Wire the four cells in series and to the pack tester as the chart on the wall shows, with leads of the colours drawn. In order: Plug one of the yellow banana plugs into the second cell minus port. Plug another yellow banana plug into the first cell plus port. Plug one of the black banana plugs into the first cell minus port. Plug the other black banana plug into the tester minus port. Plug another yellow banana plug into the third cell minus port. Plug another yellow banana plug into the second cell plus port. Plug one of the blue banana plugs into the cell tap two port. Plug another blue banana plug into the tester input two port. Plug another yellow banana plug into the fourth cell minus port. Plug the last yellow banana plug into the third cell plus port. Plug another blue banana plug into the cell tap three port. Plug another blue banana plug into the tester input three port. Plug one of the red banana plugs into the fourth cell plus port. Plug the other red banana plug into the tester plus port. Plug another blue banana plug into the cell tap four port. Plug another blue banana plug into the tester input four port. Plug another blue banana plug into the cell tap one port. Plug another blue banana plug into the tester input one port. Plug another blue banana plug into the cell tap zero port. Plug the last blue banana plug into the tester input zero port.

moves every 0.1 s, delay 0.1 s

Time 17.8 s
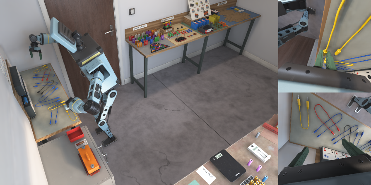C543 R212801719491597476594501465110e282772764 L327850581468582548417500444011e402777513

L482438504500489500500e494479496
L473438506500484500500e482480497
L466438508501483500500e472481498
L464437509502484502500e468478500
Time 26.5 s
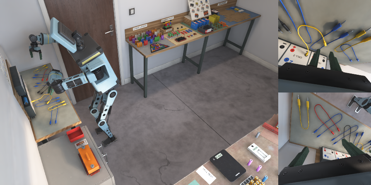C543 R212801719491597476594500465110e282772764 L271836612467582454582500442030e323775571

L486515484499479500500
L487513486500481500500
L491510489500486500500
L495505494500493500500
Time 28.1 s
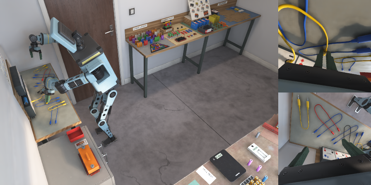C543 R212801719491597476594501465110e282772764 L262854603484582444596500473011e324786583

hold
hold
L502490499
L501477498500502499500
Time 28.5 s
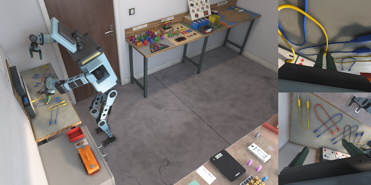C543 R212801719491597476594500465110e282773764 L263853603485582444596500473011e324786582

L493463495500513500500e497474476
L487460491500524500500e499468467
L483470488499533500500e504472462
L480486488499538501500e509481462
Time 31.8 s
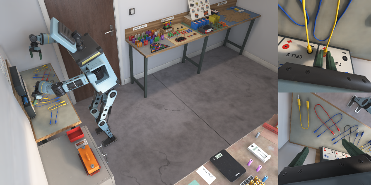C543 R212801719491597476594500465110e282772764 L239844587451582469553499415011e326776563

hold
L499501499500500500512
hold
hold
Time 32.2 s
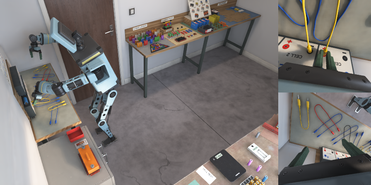C543 R212801719491597476594500465110e282772764 L239844587451582469553500415011e326776563

L500500501
R501501498500500500460 L502498502e500495498
R504506488498500501460 L508490504e501489492
R508511475497500501460 L517481504500501500500e504485484
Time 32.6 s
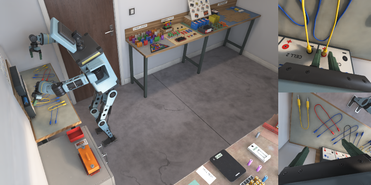C543 R212801719491597476594500465102e282773764 L239844587451582469553500415023e326776563

R513517462495500502460 L528476495501504498500e513482468
R516520453494500502460 L538477482502506497507e522480455
R520525447494500502471 L544480471502508496500e531480447
R520525443493500503500 L547480465502509495500e539479447
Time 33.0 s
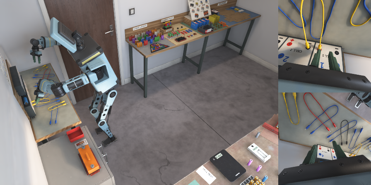C543 R217808704489595470594500465044e283779763 L250835585451583473549500413030e331768551

R521526441492500503500e499534482 L548480463503510494500e545480450
R520524442492499503500e499535479 L548480463503510495500e549480454
R521527441492499502500 L548483462502510495500e552483459
R520526441492500503500 L548482461501509494500e556483464
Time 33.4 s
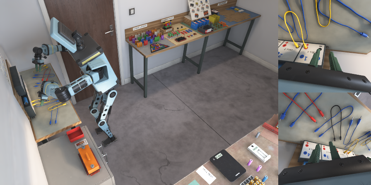C543 R226821676485590459594501466030e282797753 L272826568454587483534500406030e355758525

R520526442493500503500 L548481462502510494500e558484470
R520527444493500503500 L549482463502510494500e561486475
R518528448493500502500 L549482462501510494500e563489480
R514526455494500502500 L548480461501510495500e564490486
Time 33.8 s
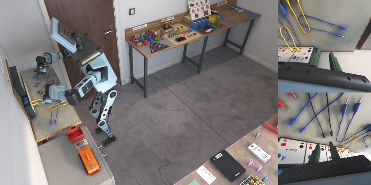C543 R234831654482585451594501466030e283807744 L290819554458590491522500402030e374753516

R507528471 L548482462501510494500
R502526484 L548482462500510494500
R499516495 L548481461500510494500
R500506499 L548482462500509494500
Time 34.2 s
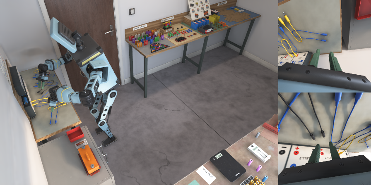C543 R237842640480582446594501466030e286816734 L311811538464593497507499400030e401751511

L544482464500509495500
L540485468500508495500
L532487474500507496500
L523491481500505497500
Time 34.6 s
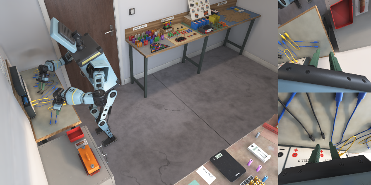C543 R237844640480582446594501466030e286817734 L330804523471596501494500400030e422753514

L512495489
hold
hold
hold
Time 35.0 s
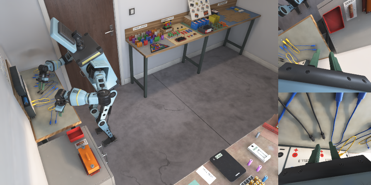C543 R237844640480582446594501466030e286817734 L337801518474596503490500401030e428754515

L500500500
hold
L500500499
hold
hold
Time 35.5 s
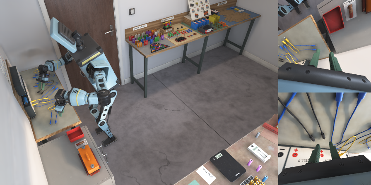C543 R237844640480582446594501466030e286817734 L337801517474596502490500401030e428754515

hold
R498508498500499500500
R497517496
R498522496
R499521497
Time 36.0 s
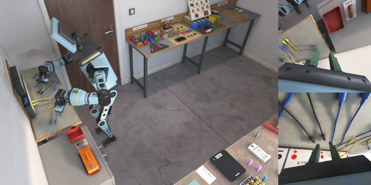C543 R236848639481582446594501467030e287818733 L337801517474596502490500401030e428754515

R499518499
R500513500
R500507500
R500502500
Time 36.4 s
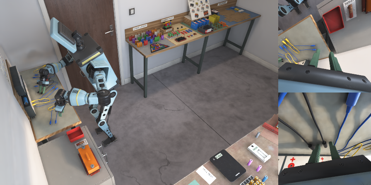C543 R236855639481582446594500467030e288820732 L337801517474596502490500401030e428754515

hold
R500501500500500500470
hold
hold
hold
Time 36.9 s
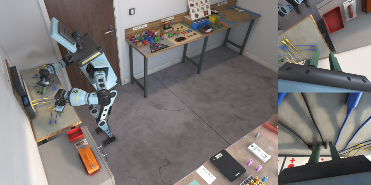C543 R236855639481582446594500467030e289820732 L337801517474596502490500401030e428754515

hold
hold
hold
hold
R500490500
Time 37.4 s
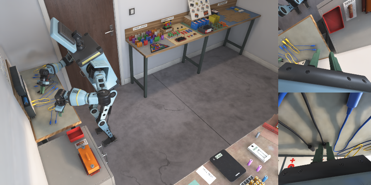C543 R236855639480582446594501467012e289820732 L337801517474596502490500401030e428754515

R500477500
R497459500500502500500
R496446500500505500500
R492439501500511500500
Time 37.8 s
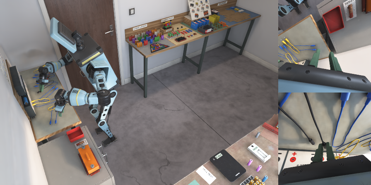C543 R236846639480582446594501466012e286817733 L336801517474596502490500401030e428754515

R487439502500516500500
R484438504500519500500 L500500500
R484438505500520500500
R484437505500521500500
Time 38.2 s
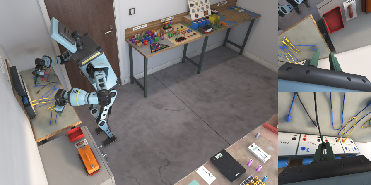C543 R231819640469582452585501447012e277811728 L337801517474596502490500401030e428754515

R484438505500521500500e471471475
R485439505500520500500e468455486
R486439505500518500500e468441495
R487438505500513500500e473435500
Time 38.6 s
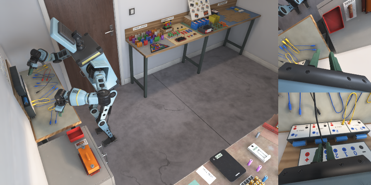C543 R225793642456582463564500423012e264798719 L337801517474597502490500401030e427754515

R490438503500508500500e480435501
R493437501e486435501
R497438499e491437500
R502438497e496438498
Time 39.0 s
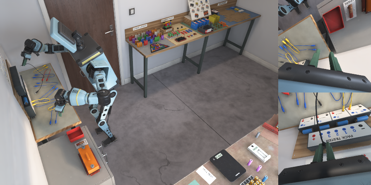C543 R220766643451582470553501415012e255770719 L336801517474596502490500401030e428753515

R508439494e501439496
R514444492e505443495
R519456489e507452494
R524474486e507464494
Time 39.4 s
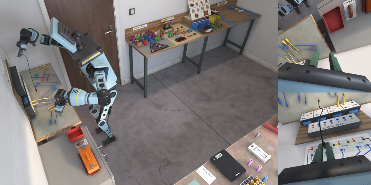C543 R223741641451582470553500415012e255744718 L336801517474596502490500401030e428754515

R528488484e507473497
R530497483e507476497
R531502482500500500500e505481491
R531509482e501492488
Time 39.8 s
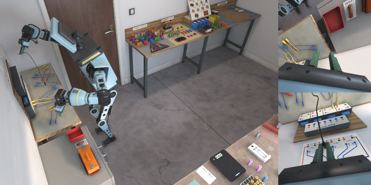C543 R235734635451582469553500415012e258731716 L336801517474596502490500401030e428754515

R530517482e499498487
R527533484
R524546486
R520555486
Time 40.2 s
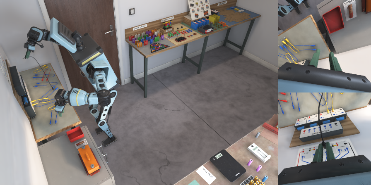C543 R247742627451582470553500415012e258730711 L337801517474596502490500401030e427754515

R516560483
R512562478500500500500
R509561473e494525477
R508561469e496525472
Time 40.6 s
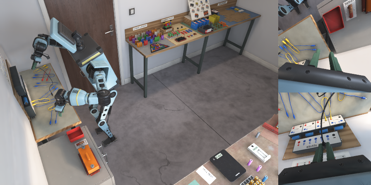C543 R255770618451582470553500415012e254743703 L337801517474596502490500401030e428754515

R508561466e498527467
R507563464
R506561464499500500500
R507561464
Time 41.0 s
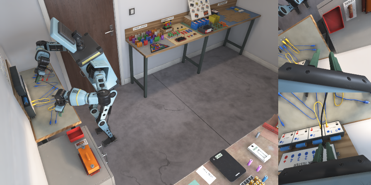C543 R258793605451582470553501415012e253752692 L337801517474597502490500401030e428754515

R507560464
R507560465
R507559466
R505550472
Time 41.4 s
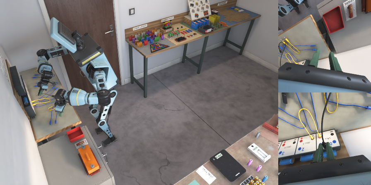C543 R261820590451582470553500415012e257768676 L337801517474596502490500401030e428754515

R502540478e513521480
R491532482e510514486
R482526483e508511490
R482519488
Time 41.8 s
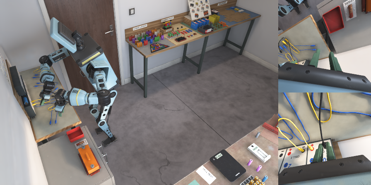C543 R260840579451582470553500415012e264780666 L337801517474596502490500401030e428754515

R487512492
R493505496
hold
hold
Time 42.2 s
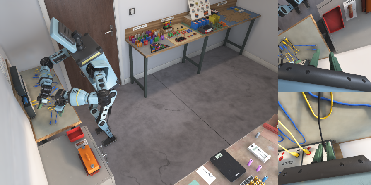C543 R255845575451582470553500415012e265782665 L336801517474596502490500401030e428754515

R500500500
hold
R496501497
R493501495
R493501495
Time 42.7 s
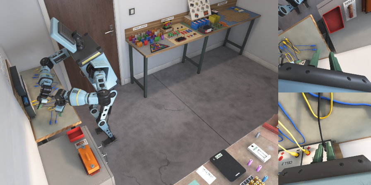C543 R255845575451582470553500415012e265782664 L337801517474596502490500401030e428754515

R495501497
R497502498
R497501499
R496500498
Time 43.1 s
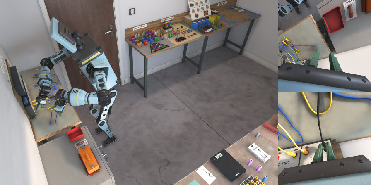C543 R252845573451582470553500415012e266782663 L337801517474596502490500401030e428754515

R495500497
hold
hold
hold
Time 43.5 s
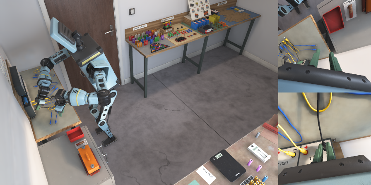C543 R251845573451582470553500415012e266782663 L337801517474596502490500401030e428754515

R493500496
R488499492499500501500
R486499491
R486499492
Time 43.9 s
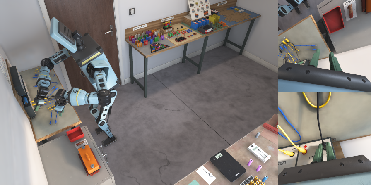C543 R248845571451582470552500415012e267782662 L337801518474596502490500401030e428754515

R489499493
R489499494
R494500497e499496500
R498500500499500501500
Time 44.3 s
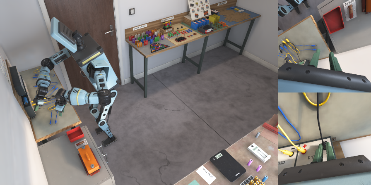C543 R248845571452582470553500415012e267782661 L337801518474596502490500401030e428754515

R499500500
hold
hold
hold
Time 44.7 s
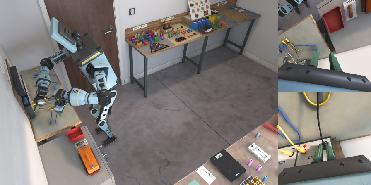C543 R248845571451582470553500415012e266781662 L337801517474596502490500401030e428754515

R499500500500500501511
hold
R500500500
hold
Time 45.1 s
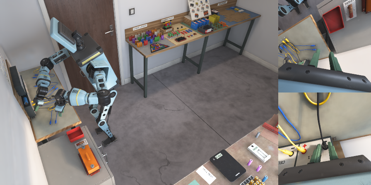C543 R248845571451582470553500415023e266781662 L336801517474596502490500401030e428754515

R502498500
R507491504
R512483510499501500500
R517482523500505500500
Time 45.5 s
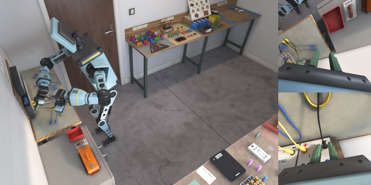C543 R251842573451581470552500415023e265780663 L336801517474596502490500401030e428754515

R520485536500509500507
R521490547500513500500e488497523
R521494553500515500500e489500524
R520496555501516500500e492504524
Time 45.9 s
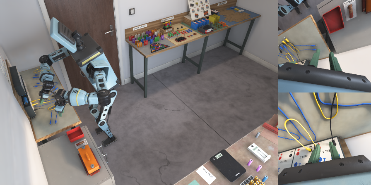C543 R259837588447581477540500408030e261779671 L337801517474596503490500401030e428754515

R521497557501517499500e494507524
R521497557500517499500e495507523
R520501556500517500500e497510522
R517505550501516500500e498508518
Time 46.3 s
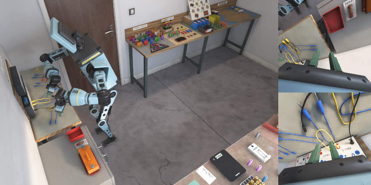C543 R269836615443582491514499401030e258782683 L337801517474596503490500401030e428754515

R512511543501513500500e498501514
R504519526501508500500e499502509
R497521509e501505505
R497515501
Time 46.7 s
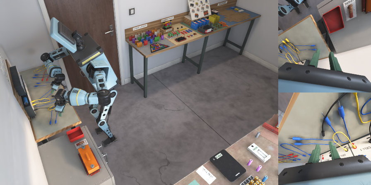C543 R272841627442582498502499400030e257783688 L337801518474596502490500401030e428754515

hold
R500501500
hold
R500501500500501499500
R498508499500505499500
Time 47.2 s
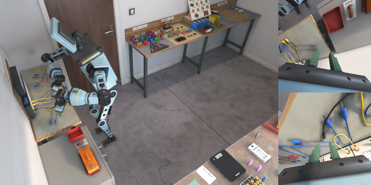C543 R271844627443582499501500400030e258784688 L337801517474596502490500401030e428753515

R495516498501508499500
R496520498501507499500
R498520499500505499500
R499517500500503500500
